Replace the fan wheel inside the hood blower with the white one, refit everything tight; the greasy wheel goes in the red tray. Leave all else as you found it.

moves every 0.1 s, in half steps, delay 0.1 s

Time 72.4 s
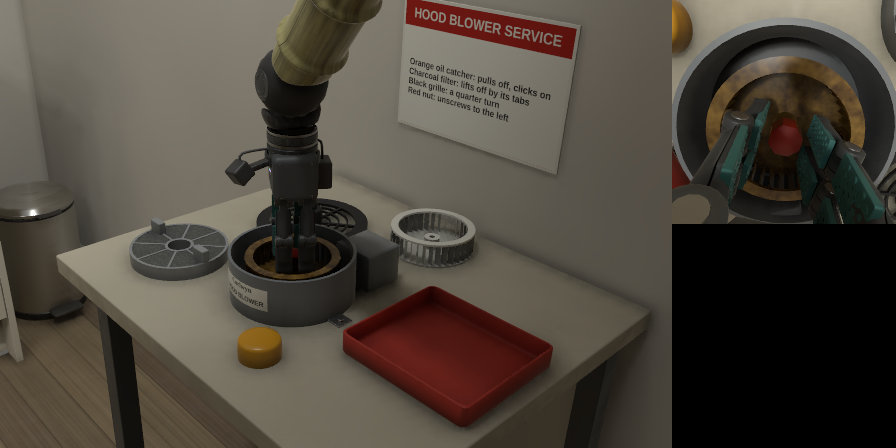C526 R489615466500600499493501600037e523469392

R500500500500604500500e491488511
R500498500500604500500
R499498502500602500500
R498498499500602500500
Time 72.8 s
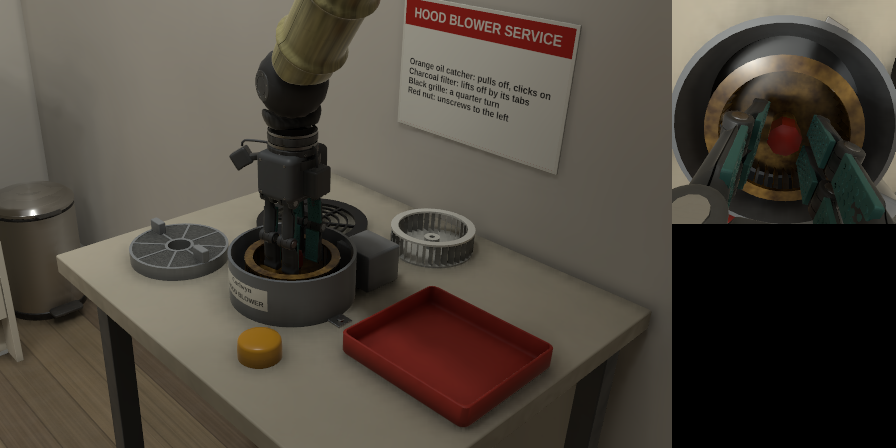C526 R489616466500600499565501576037e521467394

R498500499500602500500
R499500502500602500500
R500500500500586500500e486480514
R500498500501558498500
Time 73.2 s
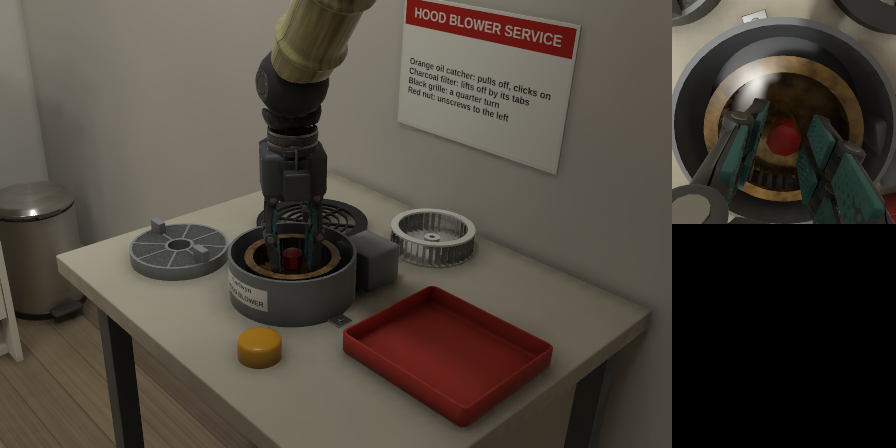C526 R489616466500600499600500509037e519465397

R499498502501532498500
R498500499500512500500
hold
R500500500500500500476
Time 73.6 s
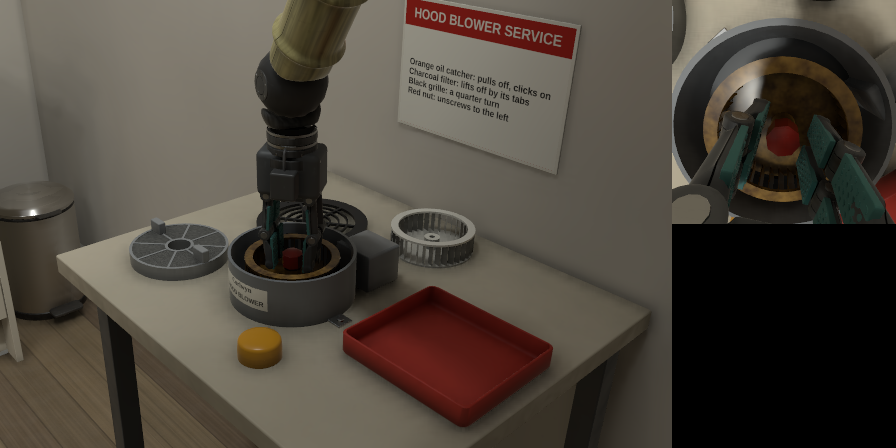C526 R489615466500600500598500480037e517462399

hold
hold
hold
R500498500500498500490
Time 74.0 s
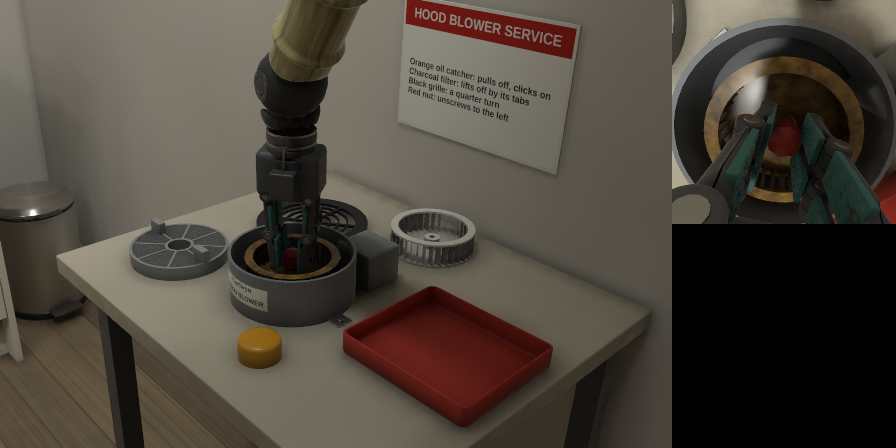C526 R488616466500600499598500480024e517462399

R500494500500490500490
R500488500500476500500
R500486500500448500500
R500486500500416500500
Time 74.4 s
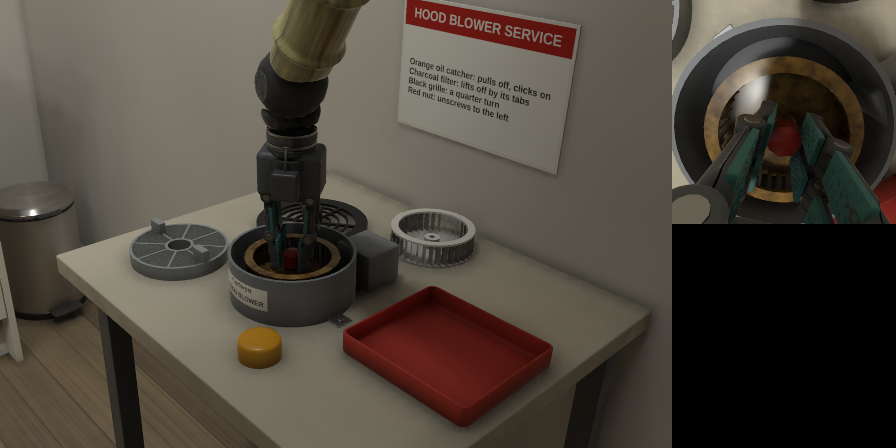C526 R488616466500600499599500488024e518462398

R500486500500400500500
R500486500500398500500
R500486500500400500500
R500486500500400500500
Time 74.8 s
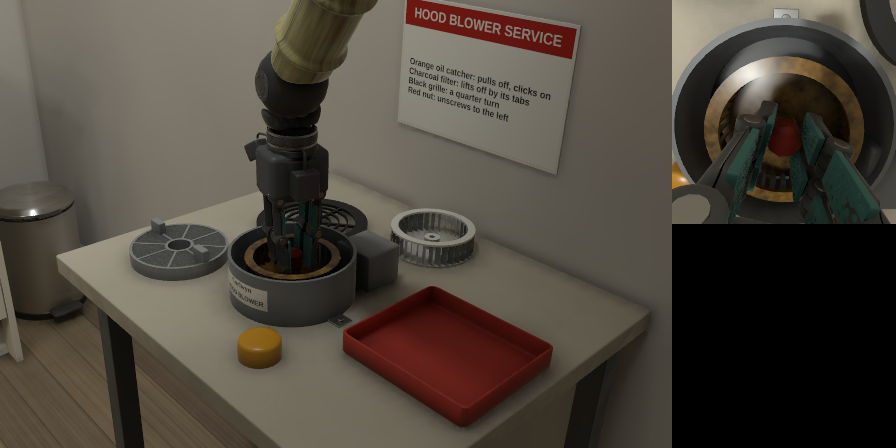C526 R489616466500600499578500562024e521467394

R500486500500400500500
R500486500500400500500
R500486500500400500500
R500486500500400500500
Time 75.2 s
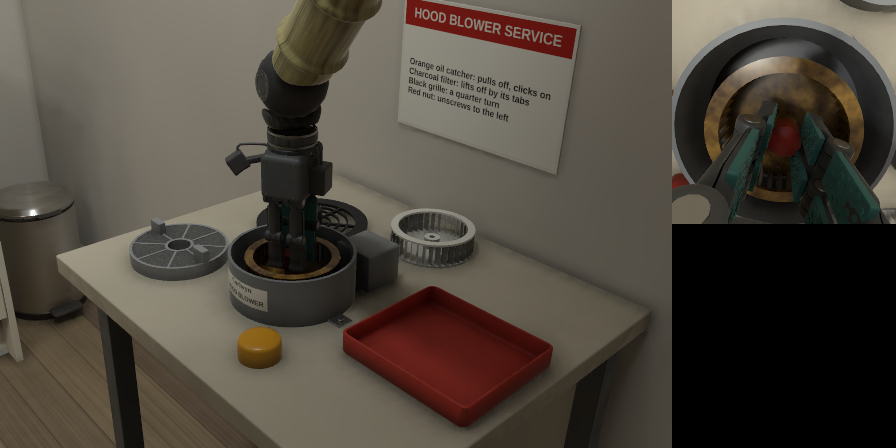C526 R489616466500600499524501597024e523469392

R500486500500400500500
R500486500500400500500e504494493
R500486500500404500500
R501486498501420498500
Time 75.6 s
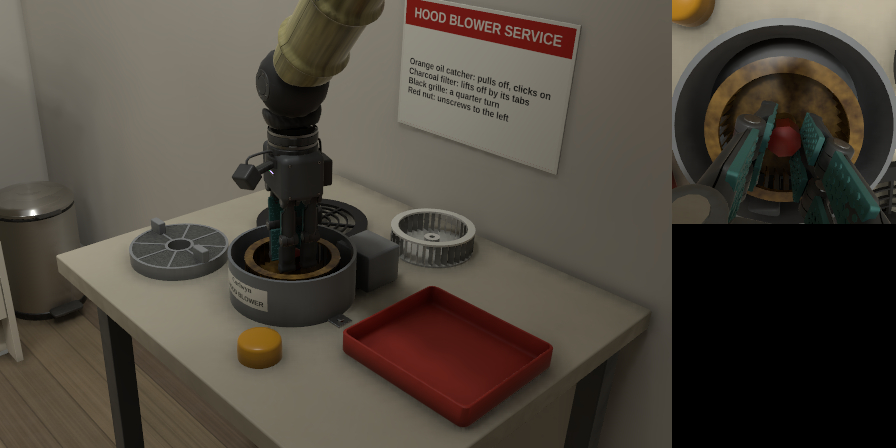C526 R489616467500600499451500587024e524470391

R501486498501442498500
R500490497500470500500
hold
hold
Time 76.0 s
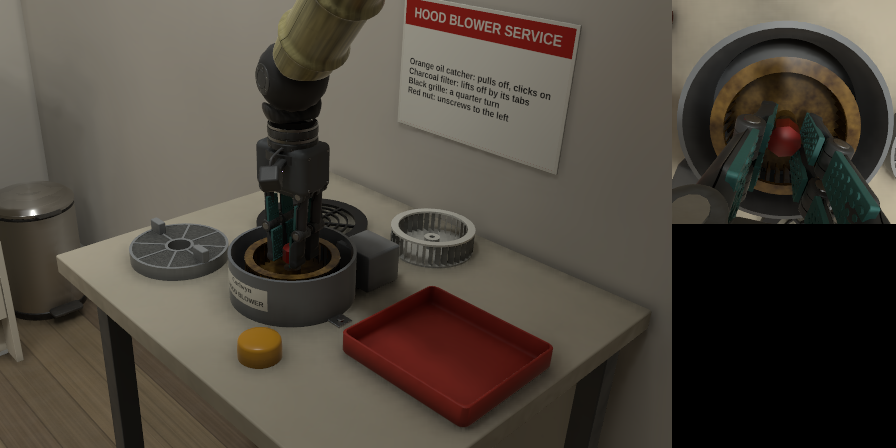C526 R489614466500600500418500557024e525470390

R499502502498500499500
hold
hold
R500500497
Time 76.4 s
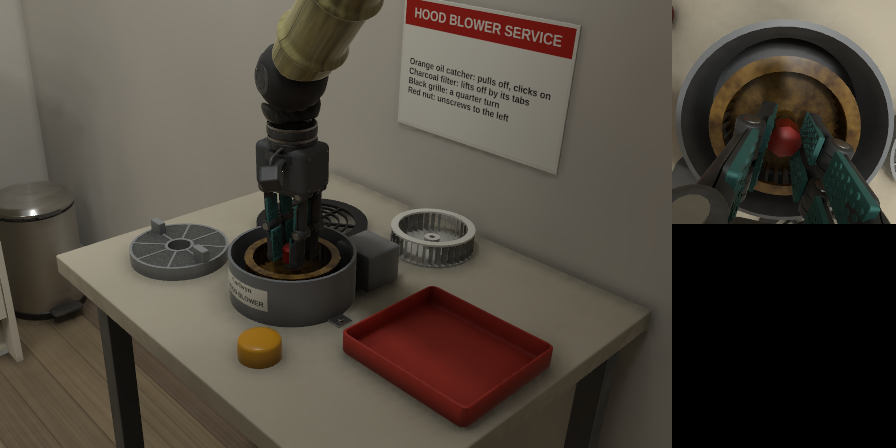C526 R489614467500600499418501557024e524470390

R498500499
R500484500
R500460500
R484446494500508500500
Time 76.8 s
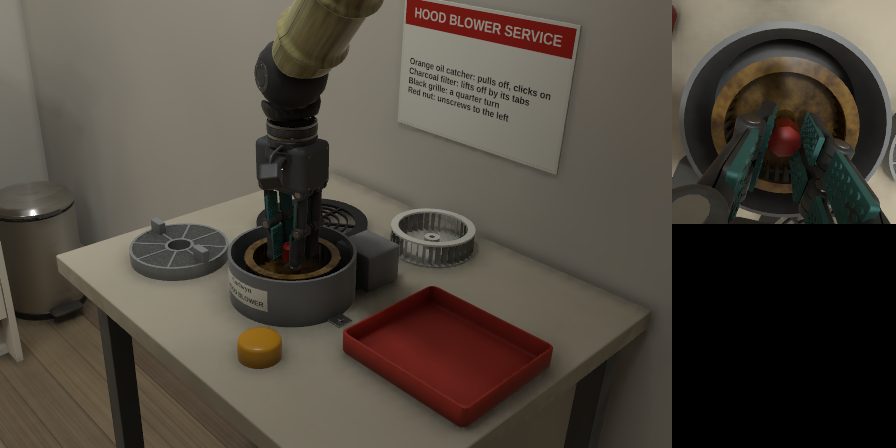C526 R489612467500600499418501557024e524469390

R460448485500518500500
R440460479500530500500
R428474474499544502500
R422490472499550502500
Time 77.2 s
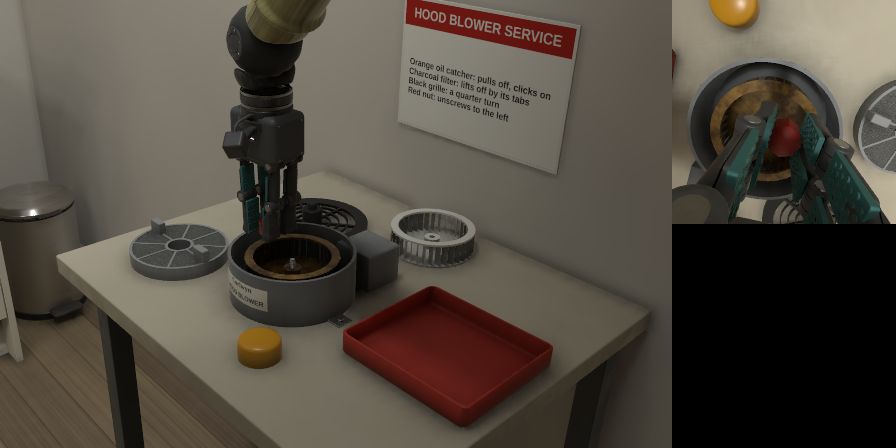C526 R479602463501600500429501570024e524461388

R420504471500550500500
R420518471500552500500
R425530472499552502500
R437546476499550502500
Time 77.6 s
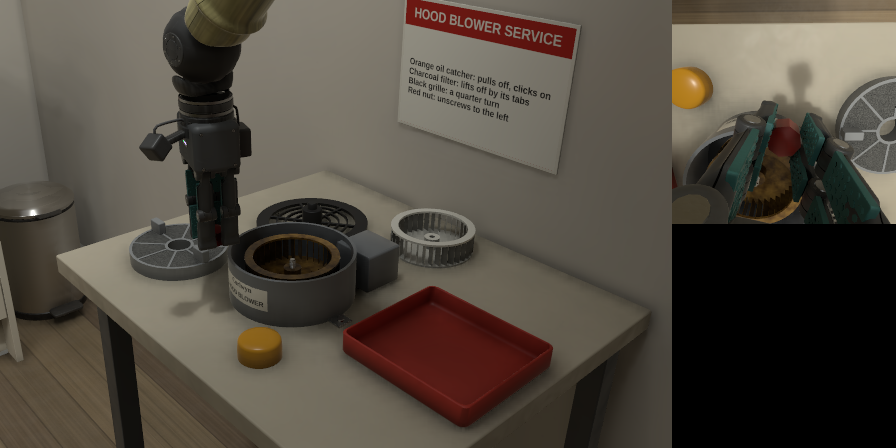C526 R460605456501600499466501594024e518459397

R452562483500546500500
R469574490502534501500e494562526
R485578496502518501500e498564519
R497564497e497552513
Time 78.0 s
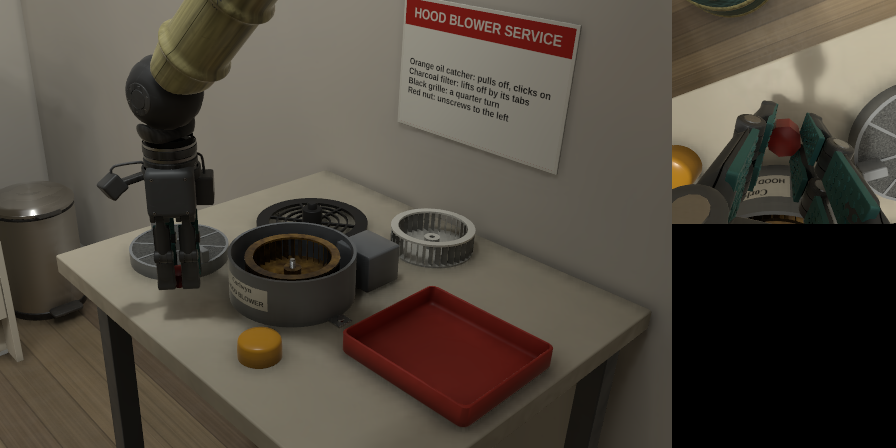C526 R453618453500600499490501599024e515468403

R498544499
R498522499
R498508499
hold
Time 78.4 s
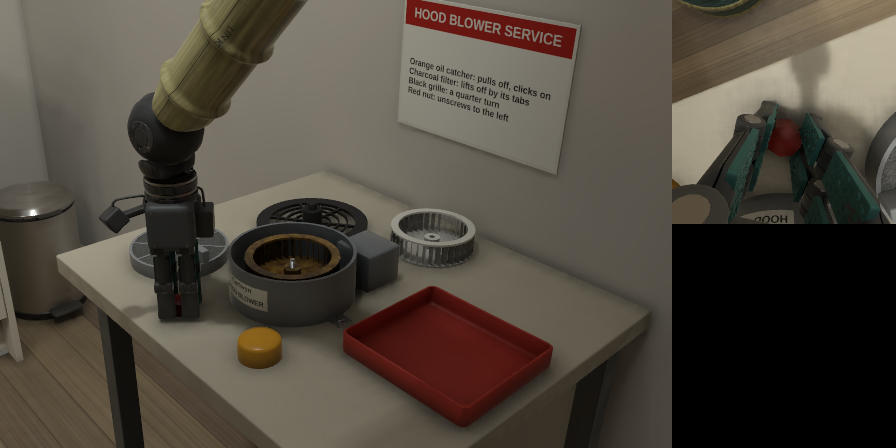C526 R453626453500600499491501600024e515477405

hold
R500500500500500500520
hold
R500500500
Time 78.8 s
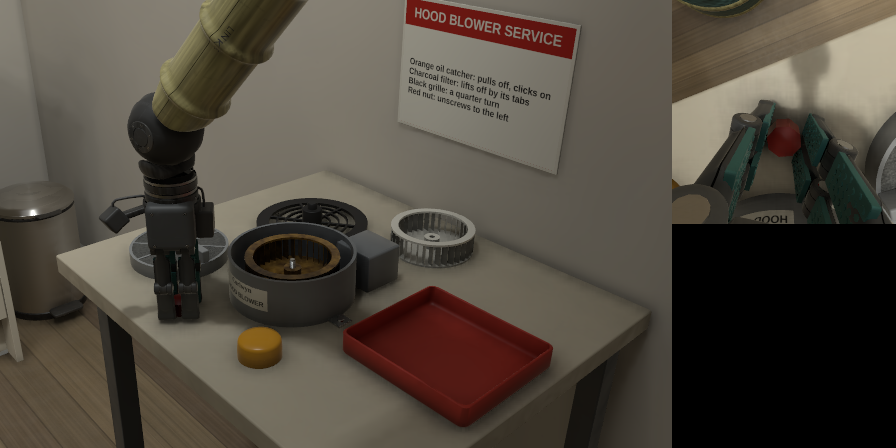C526 R453626453500600499491501600038e515477405

hold
R500494500
R500468500
R502438501500502500500
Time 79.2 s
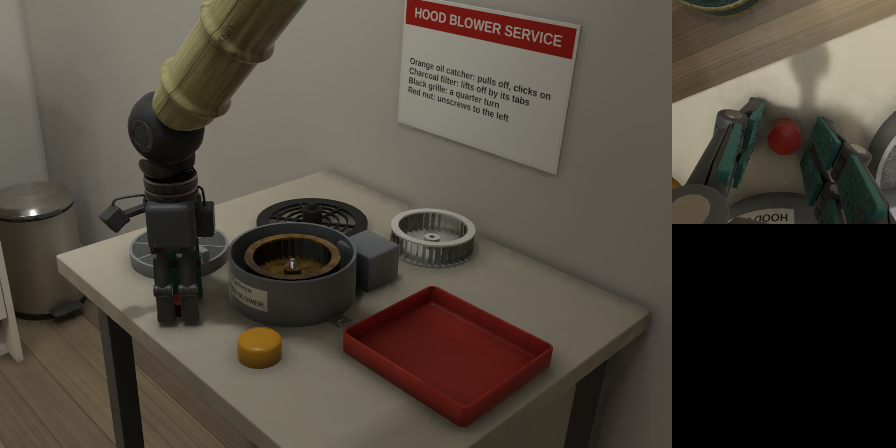C526 R453624453500600499491500600044e515475404

R509414505500510500497
R524408509500520500500
R547418518500534500500
R569436526498546499500
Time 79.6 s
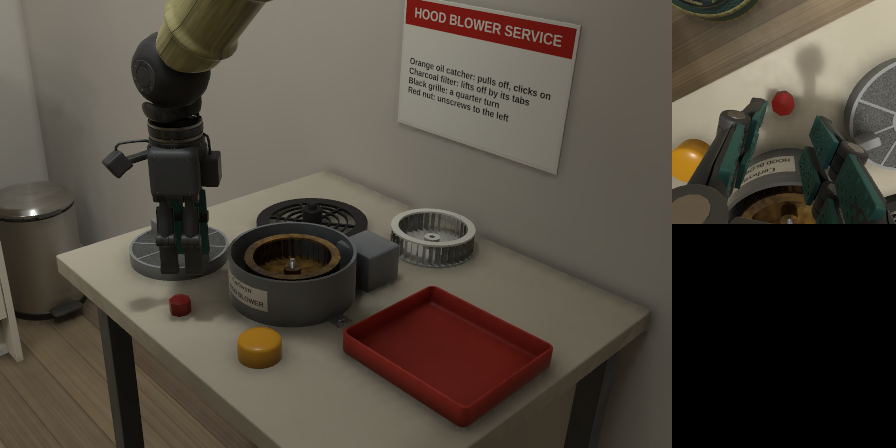C526 R457607454500600500502500600041e517464399

R587460533497552500500
R596480535500552500500e527504458
R597500536500550500500
R590518533500544500500
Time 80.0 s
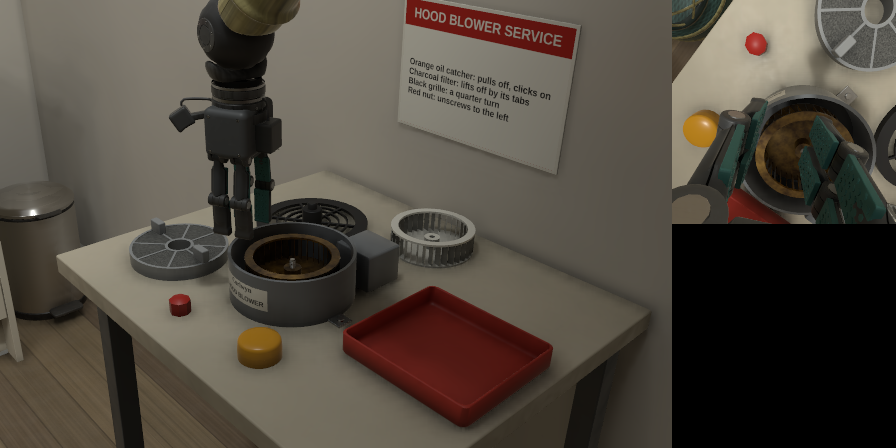C526 R476600462500600499539501592041e523459389

R565536525501530498500
R538552516501516498500
R516568506
R503574500501502498500
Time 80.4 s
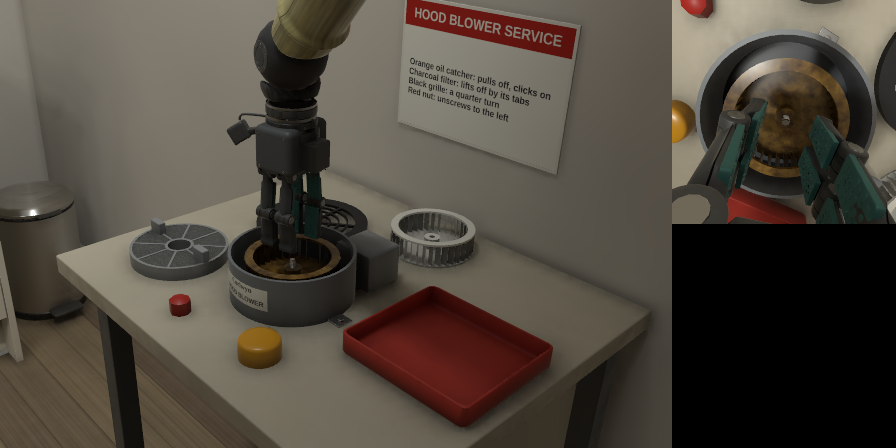C526 R489609466500600499557501582041e525466387

R497560500
R499538502500500500471
R498518499
hold
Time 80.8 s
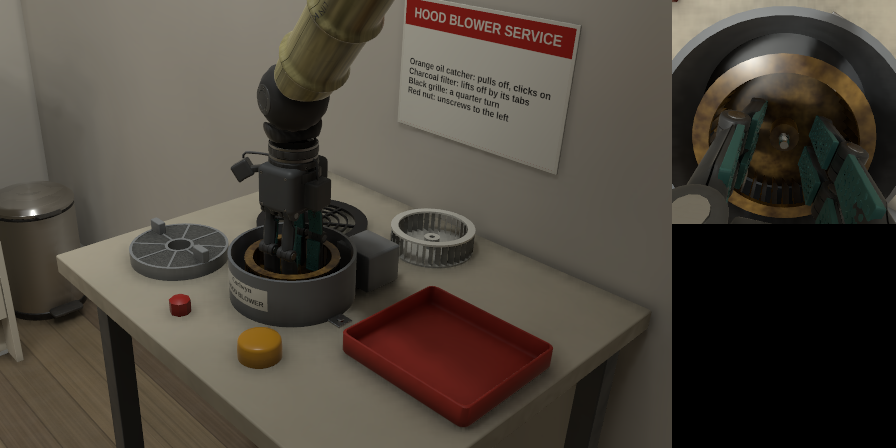C526 R489620466500600499557501582037e524475391

hold
hold
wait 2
R501498498501500498504
hold
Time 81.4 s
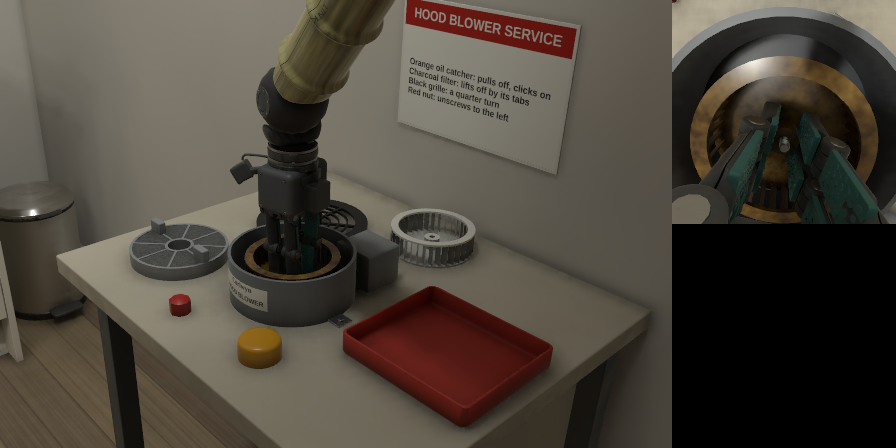C526 R489621466500600499557501582019e524475392

hold
hold
hold
hold
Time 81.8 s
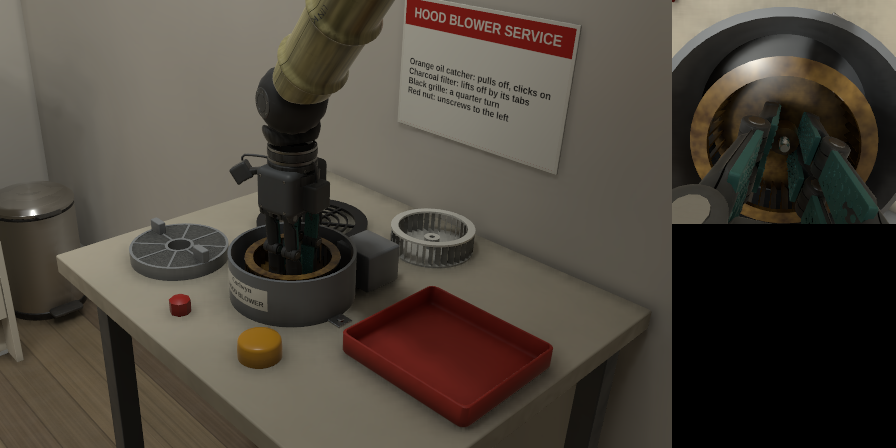C526 R489621466500600500557500582019e524475392

hold
R501472498498500499490
R501446498
R500432497
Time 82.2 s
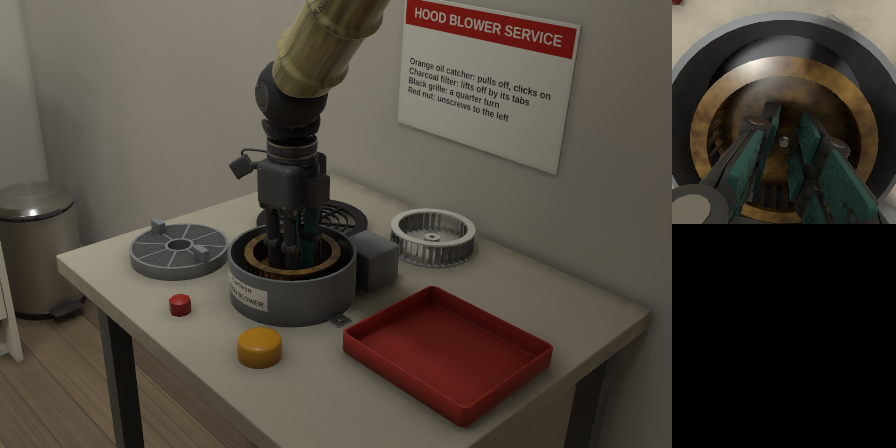C526 R489617466500600499557500582019e524474391

R504434495
R524450481
R548468464
R567486447
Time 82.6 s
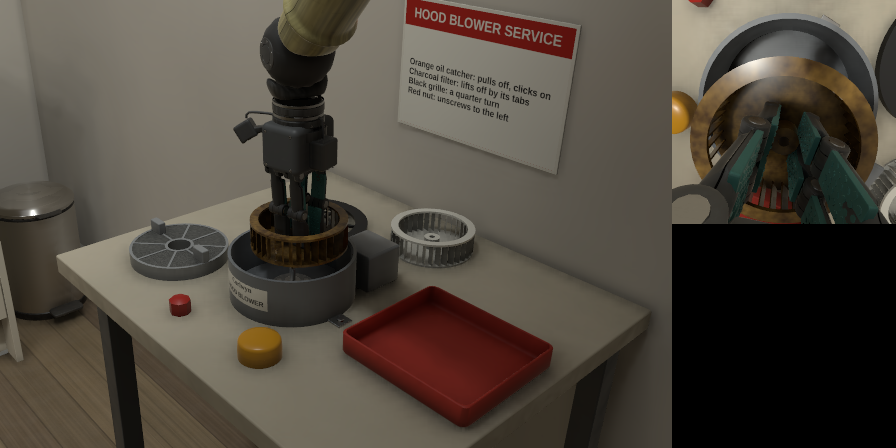C526 R494605462501600500557500582019e528464382

R582496435
R587506432
R586508434
R584512432
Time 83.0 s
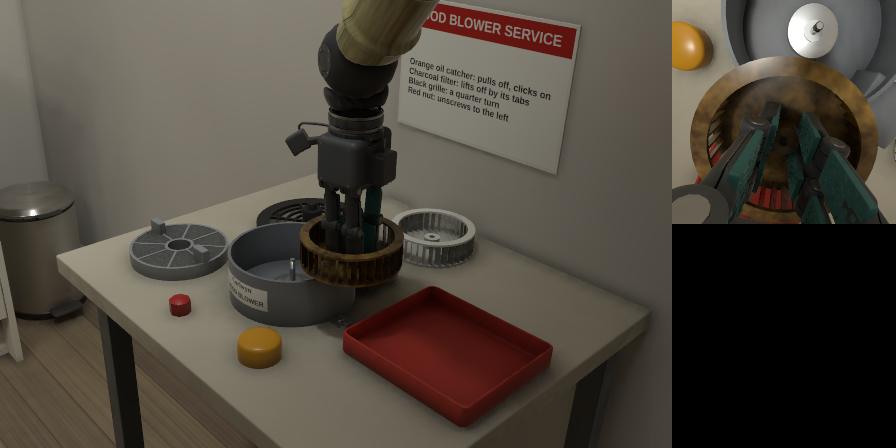C526 R510605450500600500557500582019e534463368

R586514431
R584518432
R579520438
R559520453
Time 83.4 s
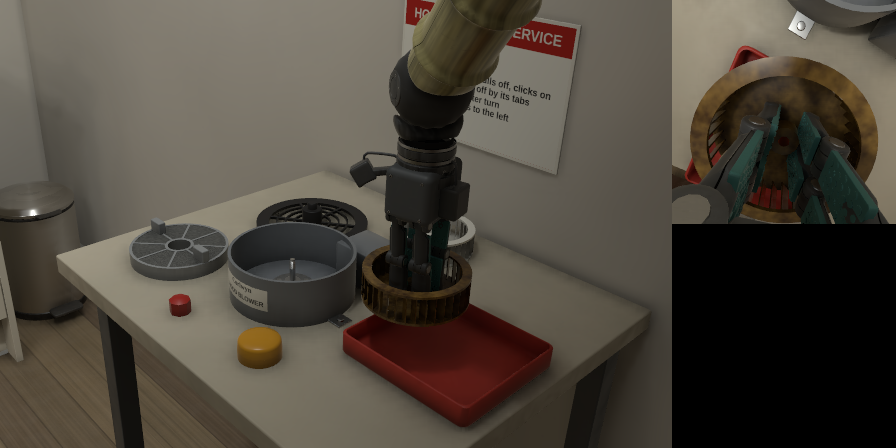C526 R529608435500600500557500582019e539466352

R538518469
R517510486
hold
hold
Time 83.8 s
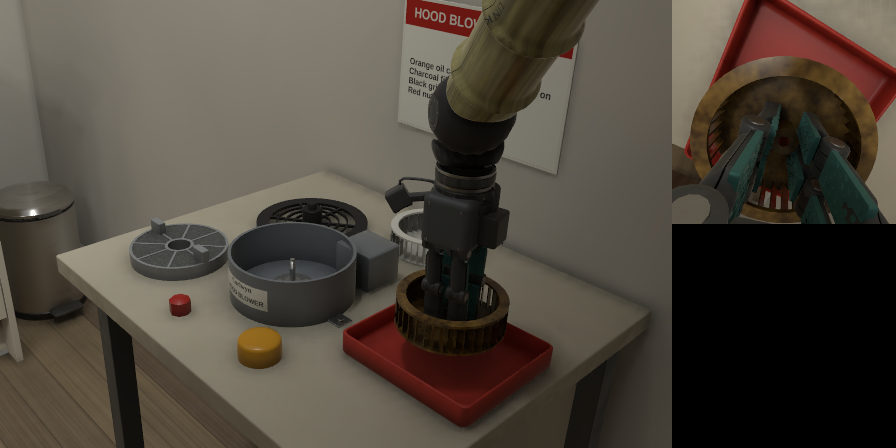C526 R536612429500600499557500582019e541468344

hold
hold
hold
R499532502
R497562503
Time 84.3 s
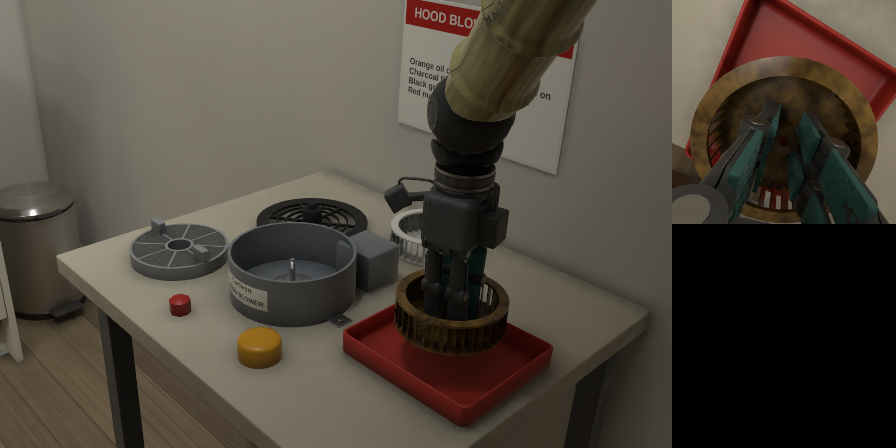C526 R536612429500600500557500582019e541468345

R499562502
R501540498
R500518497
hold
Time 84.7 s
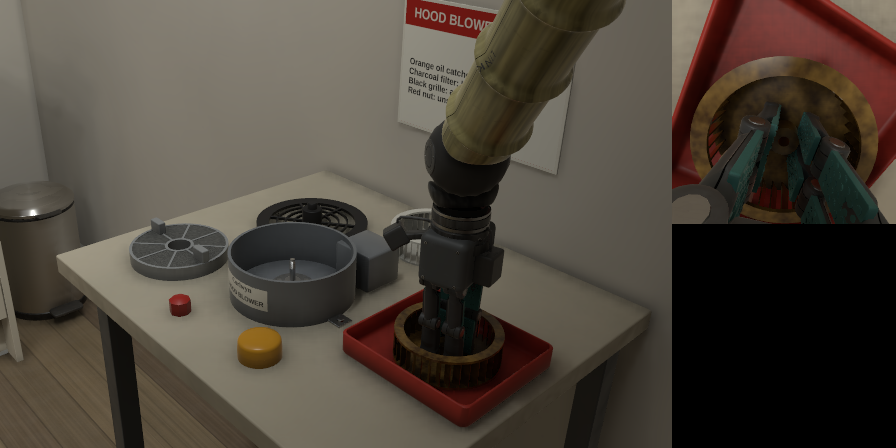C526 R536624429500600499557501582019e540476350

hold
hold
R499500502500498500523
hold
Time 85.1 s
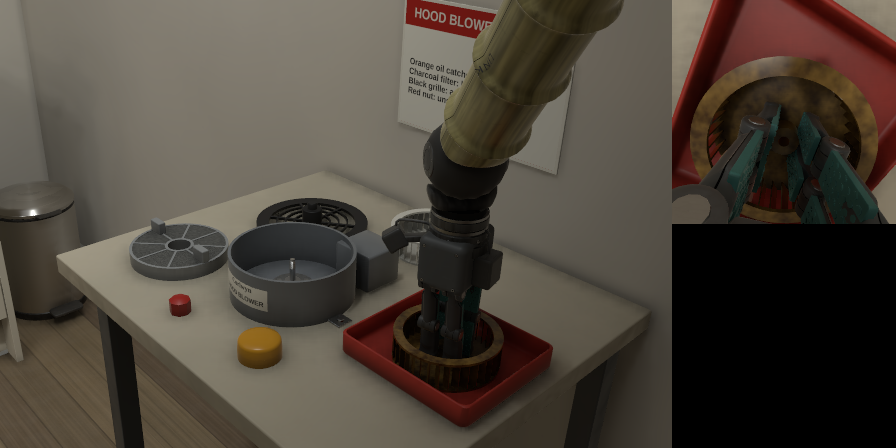C526 R536624429500600499557500582021e540476350

R498498499500500500500
hold
R500494500
R499470502
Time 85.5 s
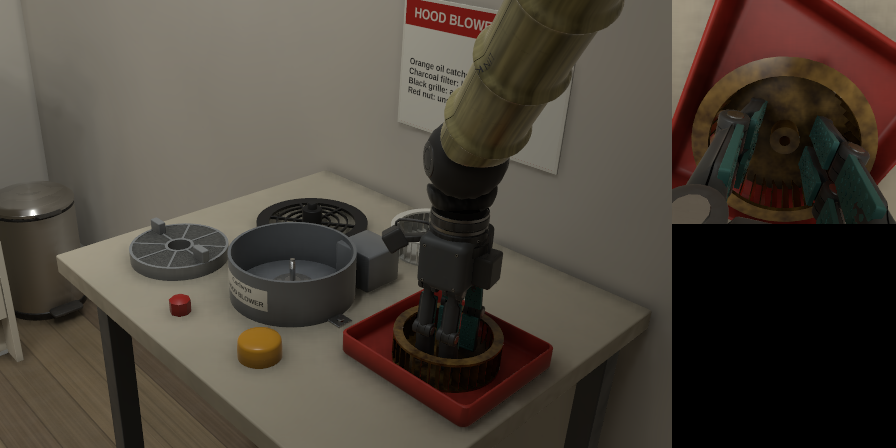C526 R536624429500600499557500582042e540475350

R499444502
R499436507
R498444519
R500460550
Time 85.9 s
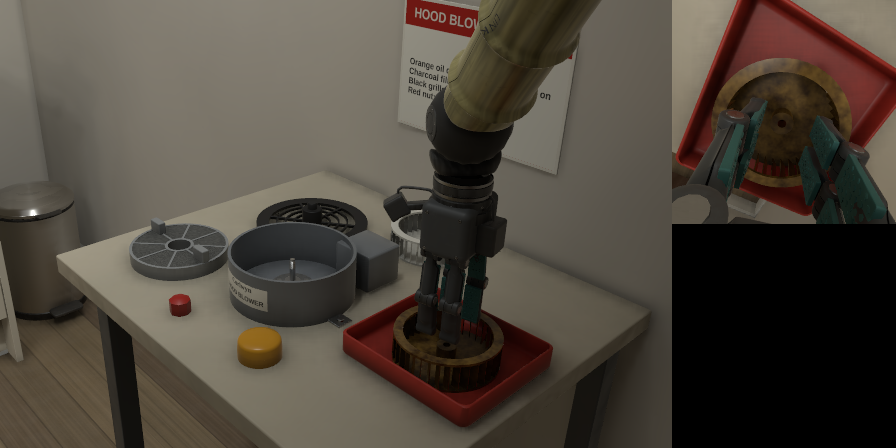C526 R536613430500600500557500582042e541470346

R502472582
R502480601
R501484605
R501488602
